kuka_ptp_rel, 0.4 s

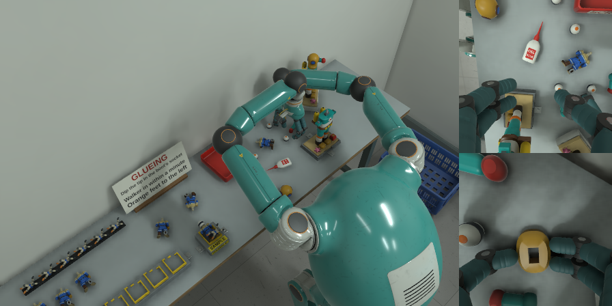R joints 113 48 -77 68 -88 87 -81, 633 -144 1, -1 -1 -100, 59 -81 0, 32, tips 0 -27 129, 12 22 131, -12 22 131. L joints 135 38 -72 92 -72 97 96, 449 -43 180, 0 0 -100, 99 16 0, 44, tips 0 31 146, 12 -30 147, -12 -30 147. Torso joints 337. Base. Camera -365 696 1475, 52 -31 -80, -54 -84 -3

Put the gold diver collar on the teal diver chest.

R: PTP_REL {A1 1.44, A2 0.51, A3 0.51, A4 0.21, A5 0.75, A6 1.64, A7 0.06}
R: GRIP(14.4)
R: SET_thumb({thumb_x 0.0, thumb_y 3.7, thumb_z -0.8})
R: SET_index({index_x 0.0, index_y -3.1, index_z -0.6})
R: SET_middle({middle_x 0.0, middle_y -3.1, middle_z -0.6})
L: GRIP(44.0)
